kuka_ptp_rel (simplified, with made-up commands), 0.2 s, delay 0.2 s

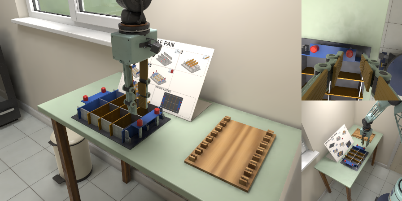R joints 27 33 115 0 31 63, 637 -310 146, 1 0 -100, -100 1 -1, 41. Torso joints 150. Base. Camera 106 -791 542, 69 55 -47, 62 -78 -1

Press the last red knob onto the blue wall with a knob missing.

PTP_REL {A1 0.31, A2 -1.68, A3 0.09, A4 0.07, A5 1.54, A6 -0.40}
GRIP(89.5)
